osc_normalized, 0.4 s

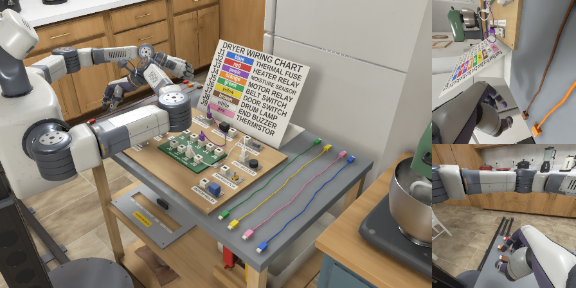R 332 185 106, -63 -11 -77, -17 99 0, 10, tips 15 29 124, 15 64 125, 6 44 75, -10 40 66, -22 39 59. L 750 286 69, 78 10 -62, -13 99 -1, 10, tips 15 -29 124, 16 -65 125, 6 -44 74, -10 -40 66, -22 -39 60. Base. Camera -27 -1065 789, 46 68 -57, 82 -57 -2

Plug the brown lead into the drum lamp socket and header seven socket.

[-0.062, 0.159, -0.329, 0.000, 0.000, 0.000, 0.78, 0.000, 0.000, 0.000, 0.000, 0.000, 0.000, 0.000, 0.000, 0.000, 0.000, 0.000, 0.000, 0.000, 0.000, 0.000, 0.213, 0.039, -0.159, -0.002, -0.012, -0.004, 0.78, 0.000, 0.000, 0.000, 0.000, 0.000, 0.000, 0.000, 0.000, 0.000, 0.000, 0.000, 0.000, 0.000, 0.000, 0.000, 0.000, 0.000, 0.000]
